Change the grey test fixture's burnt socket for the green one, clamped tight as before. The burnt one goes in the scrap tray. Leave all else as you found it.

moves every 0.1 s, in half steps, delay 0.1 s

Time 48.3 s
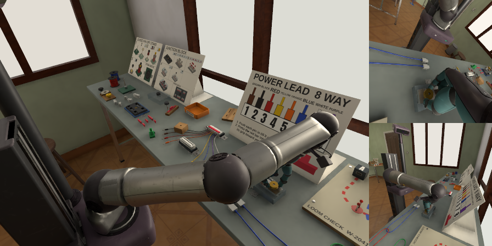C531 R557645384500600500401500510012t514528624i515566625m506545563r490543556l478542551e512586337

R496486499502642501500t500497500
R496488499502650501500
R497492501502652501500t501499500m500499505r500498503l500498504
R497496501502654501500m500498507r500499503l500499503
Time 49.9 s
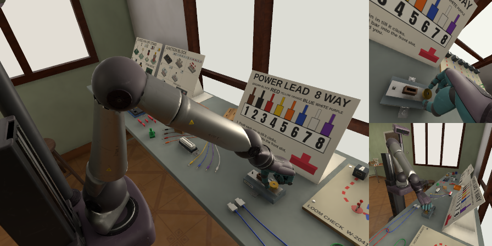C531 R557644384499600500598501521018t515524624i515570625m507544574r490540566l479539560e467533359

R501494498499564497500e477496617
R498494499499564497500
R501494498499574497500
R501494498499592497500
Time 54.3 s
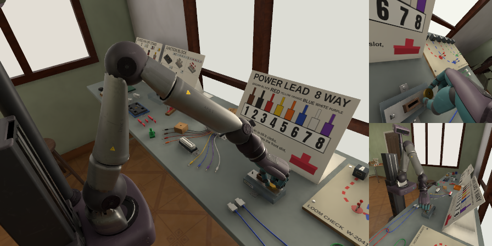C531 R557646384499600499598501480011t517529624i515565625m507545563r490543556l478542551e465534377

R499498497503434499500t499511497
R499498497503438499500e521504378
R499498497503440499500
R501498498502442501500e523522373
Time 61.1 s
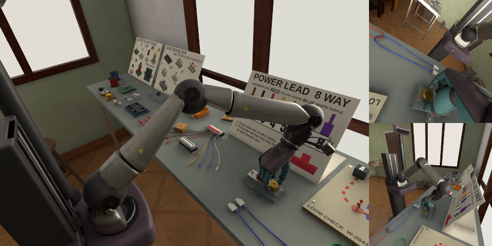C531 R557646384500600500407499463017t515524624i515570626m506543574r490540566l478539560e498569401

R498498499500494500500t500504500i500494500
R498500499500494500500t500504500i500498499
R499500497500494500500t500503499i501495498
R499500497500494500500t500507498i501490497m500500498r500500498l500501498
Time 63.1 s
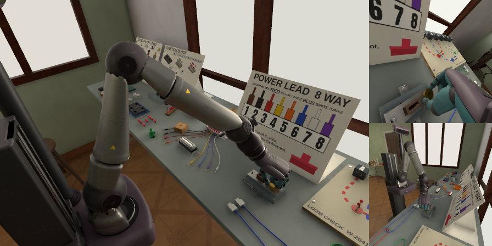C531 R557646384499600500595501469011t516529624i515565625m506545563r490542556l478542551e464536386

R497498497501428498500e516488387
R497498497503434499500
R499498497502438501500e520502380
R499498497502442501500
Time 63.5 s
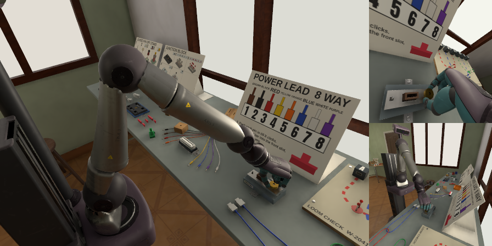C531 R557646384500600499600500509010t516529624i515565625m506545563r490543556l478542551e466533369

R499498497502442501500
R499498497502436501500e525530367
R499500497504424501500
R499498497504410501500t499510498e538570338
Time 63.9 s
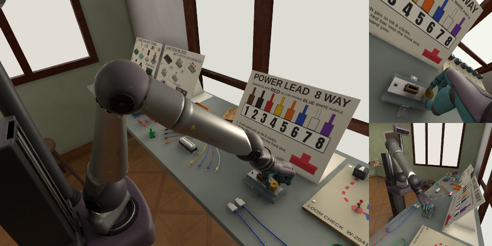C531 R557646384500600498591501542010t516529624i515565625m506545563r490543556l478542551e470535350

R499496497504394501500
R499496497504374501500
R499496496506358502500
R499496496506348502500
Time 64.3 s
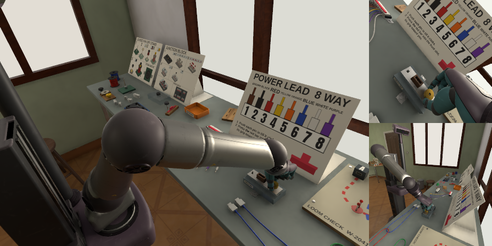C531 R557646384500600498542502591011t515528624i515564625m506545562r490543556l478542551e480553320

R500496494506342502500
R499498496503340503500
R499498496503340503500
R499498496501340504500
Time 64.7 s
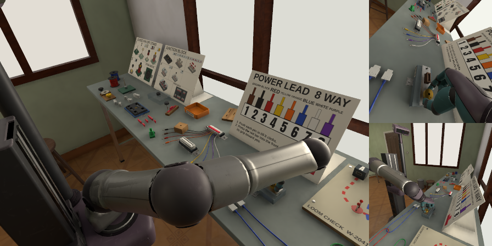C531 R557645384502600499467501594011t516528624i515564625m506545562r490543556l478542551e493569316

R499498496501340504500
R499498497499340504500
R499498497499360504500
R499496497498406506500
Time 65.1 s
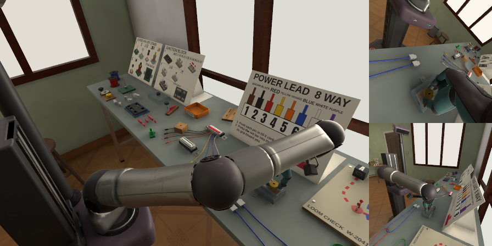C531 R557645384502600501406502534011t516529624i515565625m506545562r490543556l478542551e508581331

hold
R499498497497480503500
hold
hold
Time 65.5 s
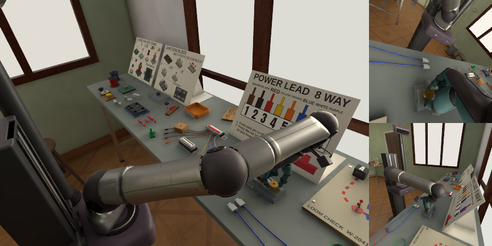C531 R557645384500600500400500504011t516529624i515565625m506545562r490543556l478542551e512582340

hold
R499496497t499506498i502492498
R499492497500510500500t500501500i500499500
R496490499500548500500t500498500i500502500e490500467
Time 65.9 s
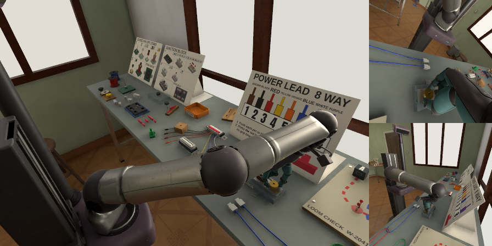C531 R557645384500600500400500504011t516529624i515566625m506545562r490543556l478542551e512582340

R496486499500592500500t500496500i500503500e473490434
R497486497502628501500
R497486497502644501500
R498488499502650501500t500499500m500499504r500499502l501498502
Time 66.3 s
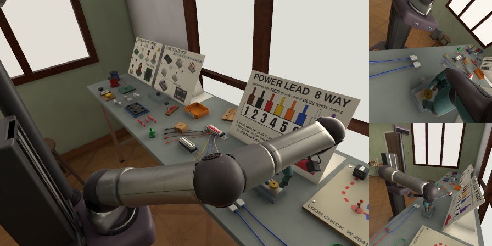C531 R557644384501600499413501549016t516525624i515569625m506545562r490543556l478542551e508581332

R498492499504652501500m500498507r500498506l500499503
R496494499504654501500t499499500m500499509r500499505l501498506
R496496499504654501500i500501500l500500504
R496498499504654501500m500500502r500500502l500500502
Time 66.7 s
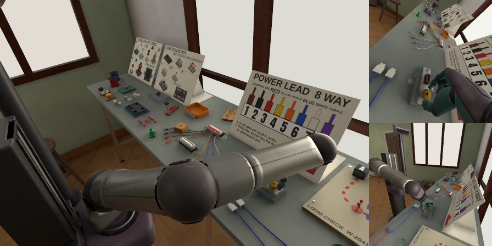C531 R557643384501600499478501597016t516524624i515569625m506543571r490541561l478540556e495570318

R496500499503654499500m500500502r500500502l500500502
R496502499503652499500
R495502496501646498500m500501502r500500502
R497498495501624496500l501500501
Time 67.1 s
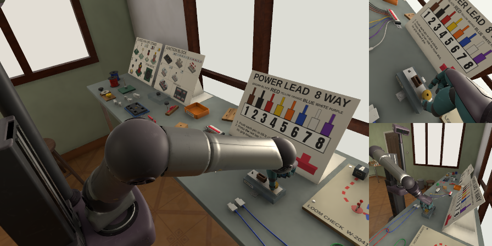C531 R557643384499600499557502582017t515524624i515570625m507543573r490541564l478540558e478550322

R499494496501600496500e448424645
R499490496501582496500r500499501
R499492497501572496500l500499501e467462626
R499492497501566496500r500499501e470472625
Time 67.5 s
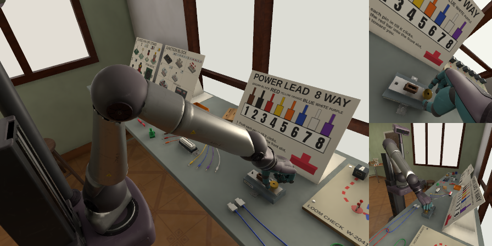C531 R557644384499600499592501539018t515524624i515570625m507543574r490541565l479540559e470536345

R499494497501564498500e473482622
R498494499501564498500e477490617
R500494500499564497500
R501494498499564497500e484502594
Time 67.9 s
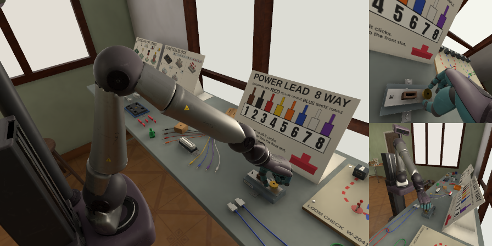C531 R557643384499600501600501504018t515524624i515570625m507543574r490540566l478539560e465532364

R501496498498574499500
R501496496498594499500
R501496498498614499500
R501494498497630497500
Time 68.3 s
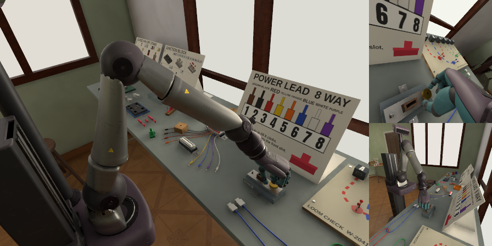C531 R557643384499600501592501462018t515524624i515570625m507543574r490540566l478539560e464533380

R500496500496642499500
R498498499498648499500
R497500501498652499500
R495500503499652502500
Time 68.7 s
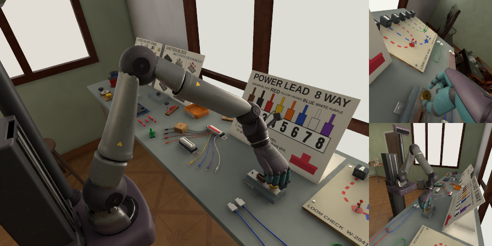C531 R557642383501600500529500404018t515524624i515570625m507543574r490540566l478539560e471544399

R495502503499652502500
R495508503501650503500
R495514503503650503500
R497516501503650503500
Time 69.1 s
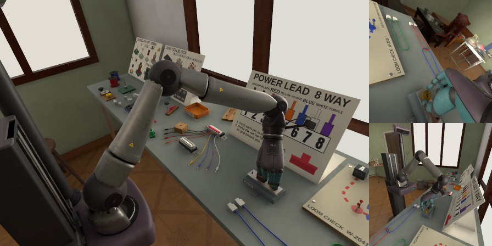C531 R557643384502600499449500414018t515524624i515570625m507543574r490540566l478539560e486558404

R497516501503640503500
R498512499503600505500
R498506499503556505500
R498502499503524503500
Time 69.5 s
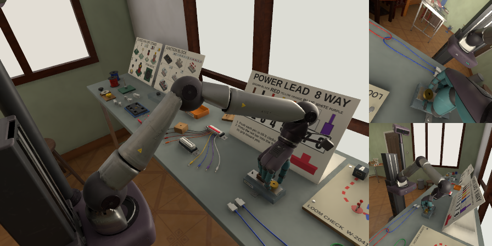C531 R557645384501600499410500457018t515524624i515570625m507543574r490540566l478539560e496566401

hold
hold
R498500499
Rt500504500i500495500
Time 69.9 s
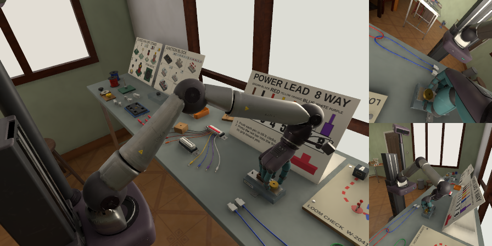C531 R557645384500600499407500463018t515524624i515570625m507543574r490540566l478539560e498568399

R498500499500498500500
R498500499500496500500t500504500i500495500
R498500499500494500500t500501500i500495500
R498500499500494500500t500502499i500497499
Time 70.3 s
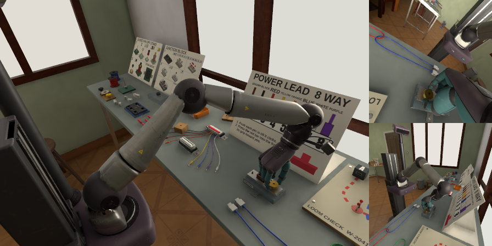C531 R557645384500600499407500462013t515527624i515566626m507543574r490540566l478539560e498568399

R499500497502494501500t500507499i501493498m500500498r500501498l501501498
R499500497500492500500t501512497i502489496m500500497r500500497
R499498497500488500500t501512497i502488496m500500497r500500497l501500497
R498498499500476500500t501513497i502488497m500500497r500500497l501500497
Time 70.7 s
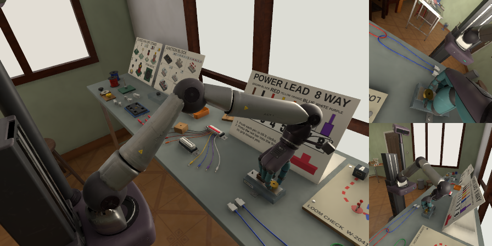C531 R557645384500600500409500459011t515528624i516564625m507544572r490540564l479540558e498567399

R499498497501436498500m500500497r500500497
R499498497501394498500m500500497r500500497l500500498e441450527
R498498499500362500500m500500497r500501497l500500498
R498498499498346499500
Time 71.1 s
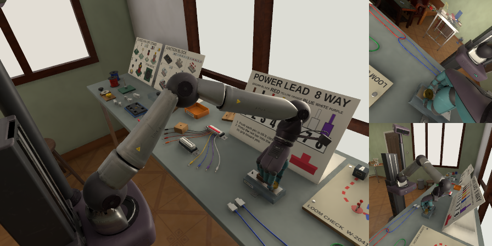C531 R557645384501600501438501421011t515528624i516564625m507544568r490540560l479540554e490561403

R498498499497342501500m500500497r500501497l500501498
R498498499498340499500
R498498499498340499500m500500497r500501498l500501498
R498498499498340499500
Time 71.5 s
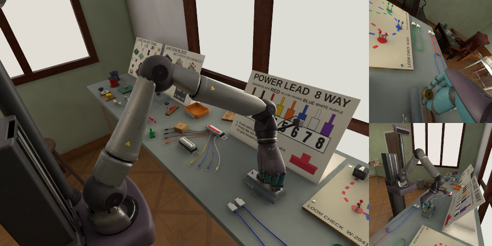C531 R557645384500600501521501402011t516528624i516564625m507544564r490541557l478541552e474547401

R498498499498340499500
R497500501500346500500m500501499r500501499l500501499
R496498501501368498500
R496498499501392498500
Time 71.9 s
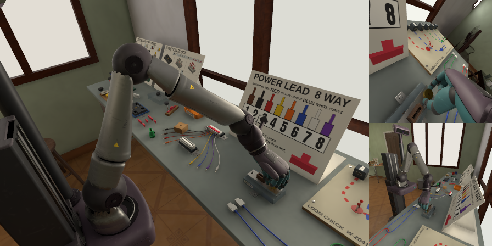C531 R557645384499600500587501451011t516528624i516564625m507545563r490542556l478542551e465536388

R496500499501412498500
R499500497503420499500
R499500497503428499500e515492389
R499498497503434499500
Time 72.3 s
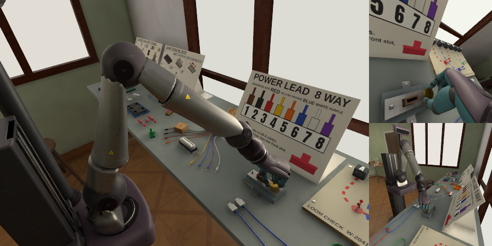C531 R557645384499600499600501492010t516530624i516565626m507545563r490543556l478542551e465533376

R499500497501438498500
R499498497503440499500e522514375
R499498497502442501500
R499500497504432501500e528536364
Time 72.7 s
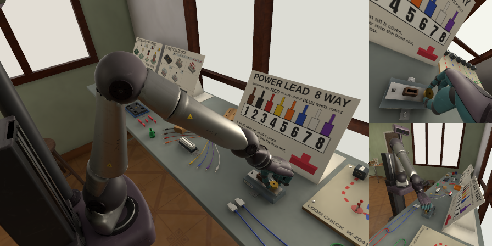C531 R557645384500600499596500527010t516529624i516565626m507545563r490543556l478542551e468534358

R499500497504418501500
R499498497504406501500
R499496497504388501500
R501496498504370501500
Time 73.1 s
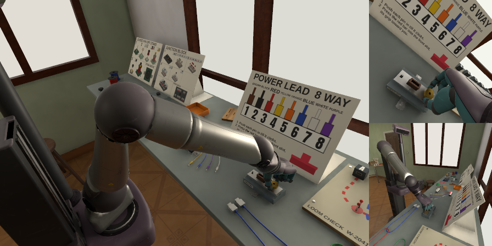C531 R557645384500600498575501567010t515529624i516565626m507545563r490543556l478542551e473541336

R501496498506354502500t501511497i502486496
R499496496506346502500
R499498496505342504500
R499498496503340503500
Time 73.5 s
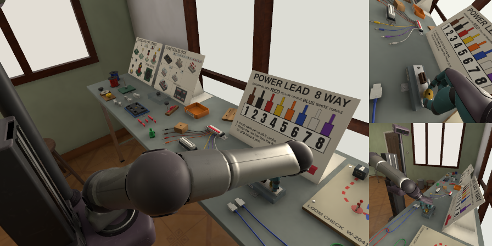C531 R557645384501600498504501600011t516528624i516564625m507545563r490543556l478542551e485561316

R499498496501340504500
R497498497501340504500
R497498497499340504500
R497498497499342504500
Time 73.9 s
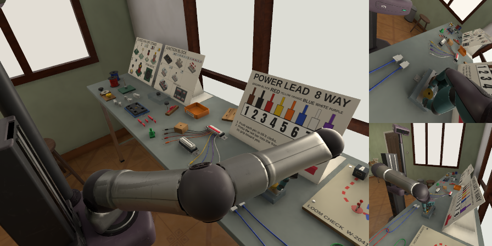C531 R557645384502600500425502566011t517529624i516565626m507545563r490543556l478542551e502577323

R499498497498372506500e549532594
R499496497498420506500
hold
hold
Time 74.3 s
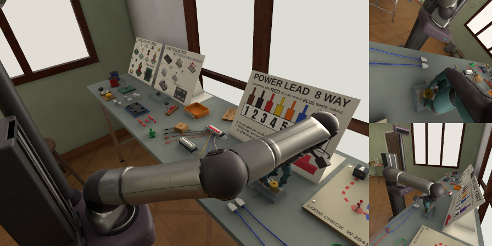C531 R557645384501600501400501507011t517529624i516565626m507545563r490543556l478542551e511583338

hold
hold
Rt499511497i501487496
Rt499505499i500494499
R498494499500508500500t501500500i501500500
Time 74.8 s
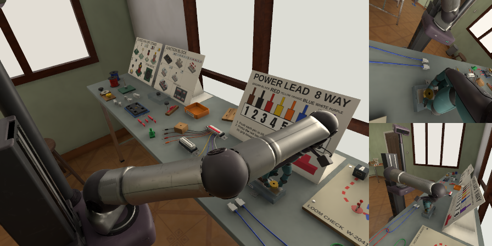C531 R557645384500600500400500504011t516529624i516565626m507545563r490543556l478542551e512583339

R498490499500546500500t501498500i501502500
R498488499500590500500t501496500i501504500
R497486497500626500500e455474412
R496486499500642500500t500498500e435462397
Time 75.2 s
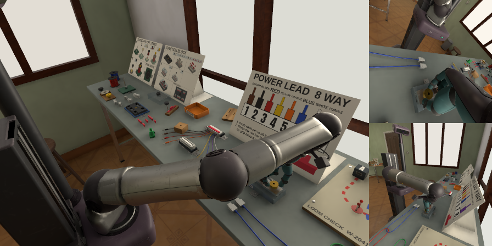C531 R557644384500600500403500524015t517526624i516568626m507545563r490543556l478542551e510582336

R498488499502650501500t499499500i499501500m500499505r500500503l500498504
R497492501502652501500m500499506r500499503l500499503
R497494501504654501500m500500506r500498507l501498505
R496496501504652499500t499500500m499500506r500499504l501499503
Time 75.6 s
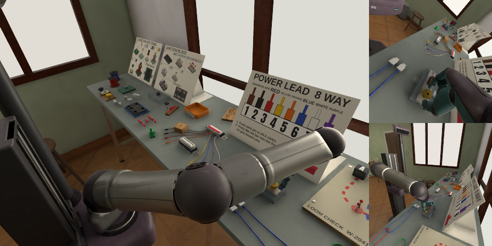C531 R557643384500600499458501591018t516524624i516570626m507544568r490542559l478540554e495571318

R496498501503652499500m499500505
R496498501503652499500m500499503r500500502l500500502
R496502499501654498500m500500502
R496502499501648498500r500500502l500500502
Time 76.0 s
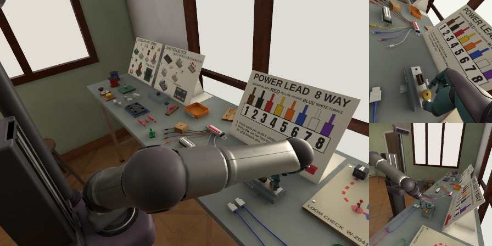C531 R557643384499600499539502592017t515524624i516570626m506543573r490541563l478539557e478551321

R497498497501626496500r500500502l500500502
R499492496502600494500e449418650
R499492496502580494500l501500501e460444634
R499492497501570496500e467460628
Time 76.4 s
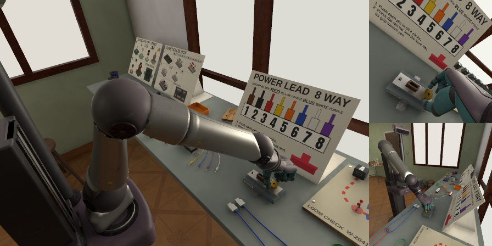C531 R557643384498600499585502552018t515524624i516570626m506543574r490541565l478539559e471538340

R498494499499566497500e471472627
R500492500499564497500r500499501
R500494500499564497500e475490620
R500494500499564497500
